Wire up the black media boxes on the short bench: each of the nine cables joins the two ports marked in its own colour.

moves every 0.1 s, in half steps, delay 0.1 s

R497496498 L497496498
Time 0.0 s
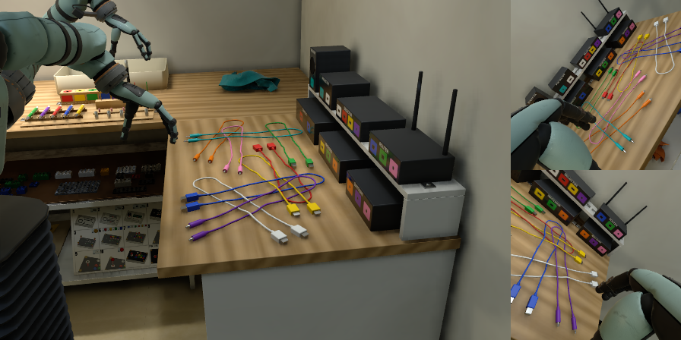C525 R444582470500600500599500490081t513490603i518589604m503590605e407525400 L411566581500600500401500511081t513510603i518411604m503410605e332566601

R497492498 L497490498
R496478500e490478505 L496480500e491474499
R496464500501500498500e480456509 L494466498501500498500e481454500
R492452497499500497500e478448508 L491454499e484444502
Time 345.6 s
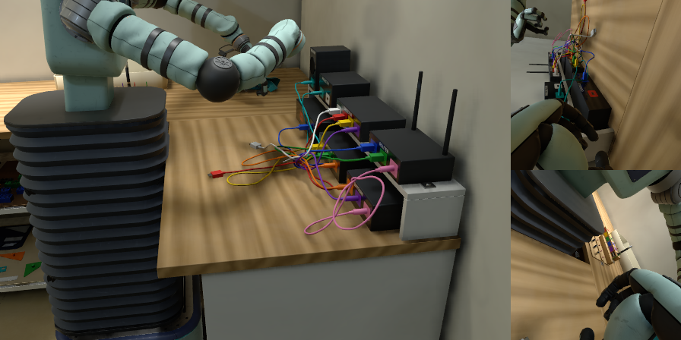C525 R495591571498598519421487560018t514518590i514561591m505536563e477560490 L504602672560579514478500598008t514475590i515446592m506463562e410536704

hold
R498502499500496500500
R494516501499480497500
R491538506501450491500
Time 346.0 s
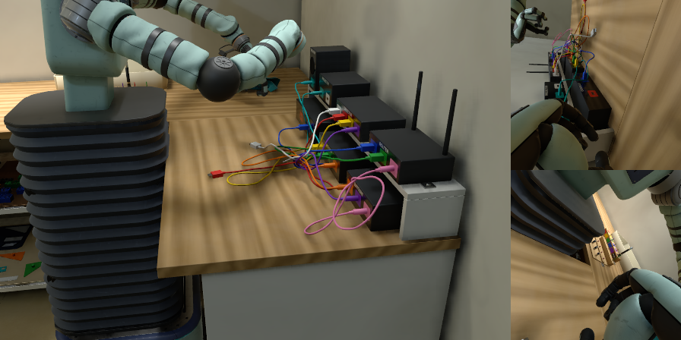C525 R495592571497598519419487557018t514518590i514561591m505536563e478560491 L504602672560579514478500598008t514475590i515446592m506463562e410536704

R492558509501420487500e524486570
R494566506505398489500e529472588
R499562497507388493500e526468597
R508546491508394498500e518466595
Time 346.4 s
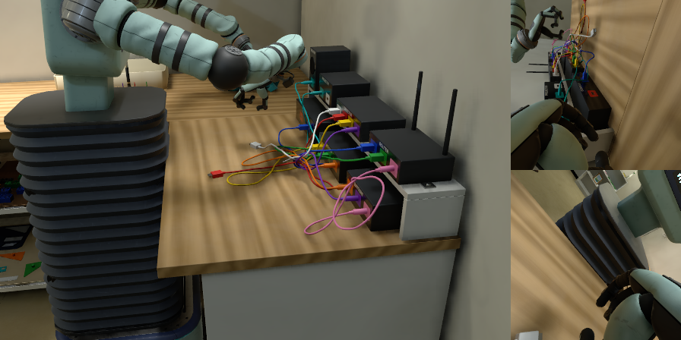C525 R494605572492598519400492496018t514518590i514561591m505536563e482558505 L504602672560579514478500597008t514475590i515446592m506463562e410536704

R513528487508410503500e509468582
R513512487507436504500e503478559
R507502493503468502500e501488532
R500498496501490498500e501496513
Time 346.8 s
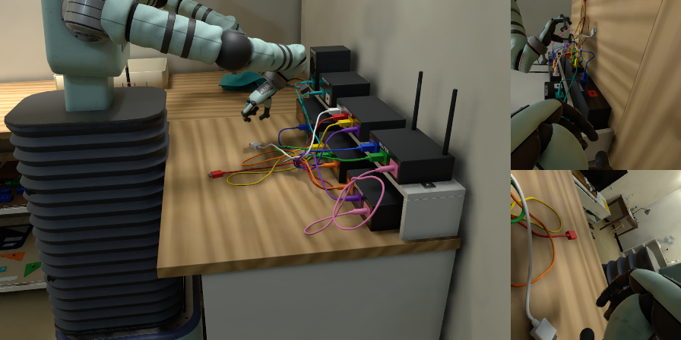C525 R496611571478596516420492441018t514518590i514561591m505536563e484551521 L504602672560579514478500598008t514475590i515446592m506463562e410536704

hold
hold
hold
R498524499500500500500
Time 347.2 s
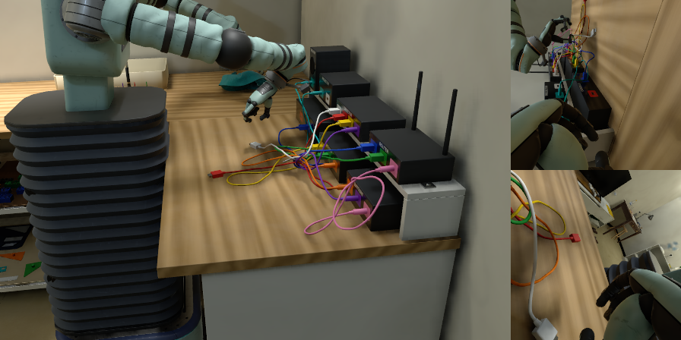C525 R496611570479596516421493439018t514518590i514561591m505536563e484551522 L504602672560579514478500598008t514475590i515446592m506463562e410536704

R498548499
R497548498
R498538496
R498522496
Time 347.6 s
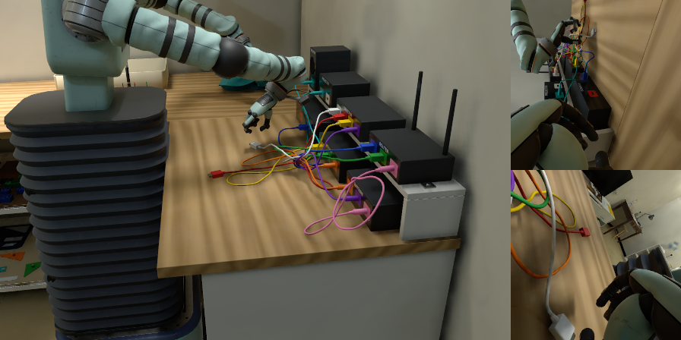C525 R496621570478596516421492439018t514518590i514561591m505536563e481556525 L504602672560579514478500598008t514475590i515446592m506463562e410536704

hold
hold
hold
R500514500501496503500
R502532501502492504500
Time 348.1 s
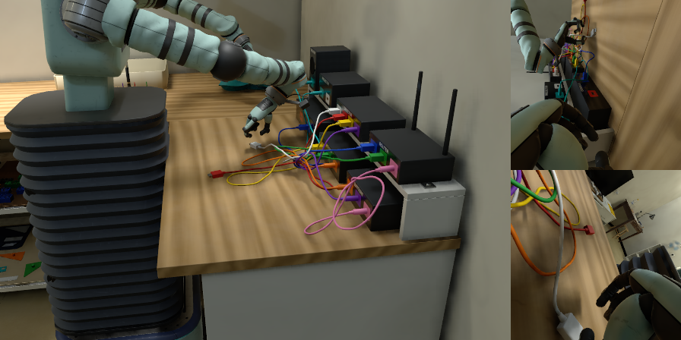C525 R496623570479596516421492439018t514518590i514561591m505536563e480558526 L504602672560579514478500598008t514475590i515446592m506463562e410536704

R498534499502494504500
R497528498501496503500
R498520499
R498514499
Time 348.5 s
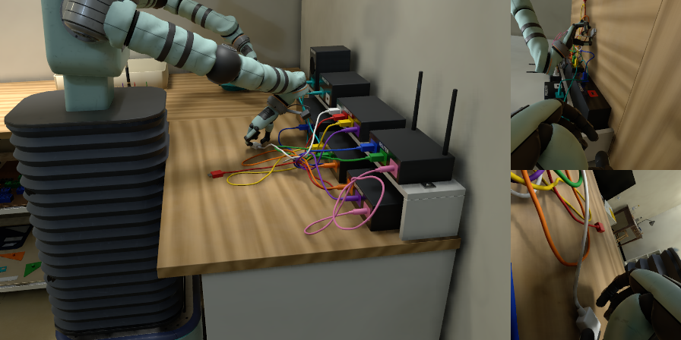C525 R497630571474595516424490436018t514518590i514561591m505536563e476562534 L504602672560579514478500598008t514475590i515446592m506463562e410536704

hold
hold
Rt501499502
hold
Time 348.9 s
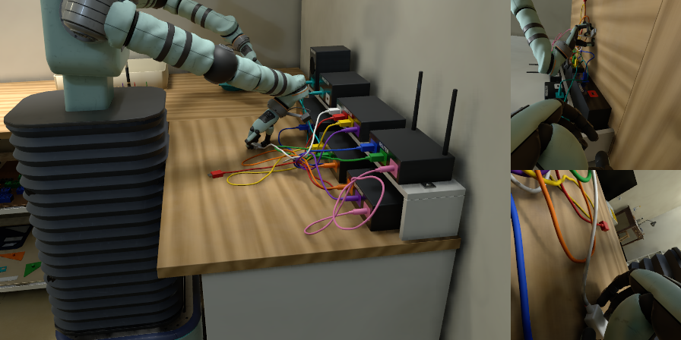C525 R497632571475596516424491435017t513519589i514561591m505536563e475562537 L504602672560579514478500598008t514475590i515446592m506463562e410536704

Rt501501502i500498501
Rt501504501i500496500
Ri500495500
R493502496i500495500
Ri501495500
